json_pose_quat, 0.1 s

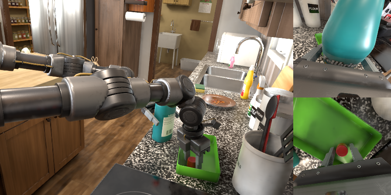R 756 -173 18, 21 2 -98, 13 -99 0, 47. L 745 12 96, 27 -90 -34, -96 -29 0, 110. Camera 308 -666 500, 41 83 -37, 91 -41 8
{"right": {"position": [0.756, -0.173, 0.018], "rotation": [0.005, -0.992, -0.064, -0.104], "gripper": 0.047}, "left": {"position": [0.745, 0.012, 0.096], "rotation": [0.342, 0.655, -0.490, 0.462], "gripper": 0.110}}

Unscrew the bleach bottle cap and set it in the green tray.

{"right": {"position": [0.756, -0.172, 0.019]}, "left": {"rotation": [0.342, 0.656, -0.490, 0.462]}}
